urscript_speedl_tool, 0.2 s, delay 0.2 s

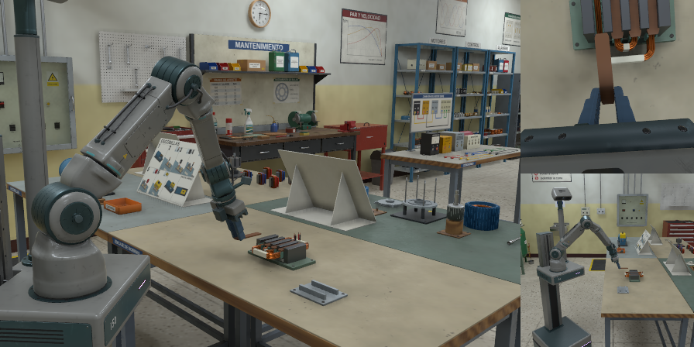R -64 455 1513, 28 93 25, 66 0 -75, 19. Base. Camera 1412, 0 17 98, 100 -1 0

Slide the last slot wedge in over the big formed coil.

speedl(in_tool([0.001, -0.001, 0.004, 0.00, 0.00, 0.00]), a=5)
rq_move(229)
set_base([0.000, 0.000, 0.00])
